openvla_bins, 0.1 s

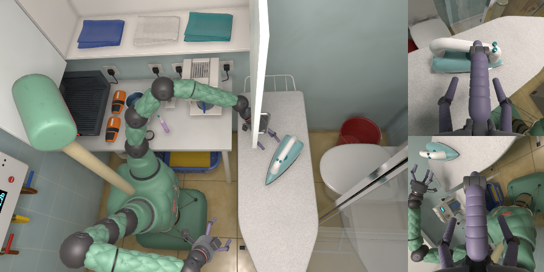R 53 380 1118, 42 -22 88, 14 97 18, 102. L 319 28 1338, 64 71 29, -27 56 -78, 85. Camera 2297, -12 -43 -89

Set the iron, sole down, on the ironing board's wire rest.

128 128 128 128 128 128 255 131 128 128 128 128 127 213
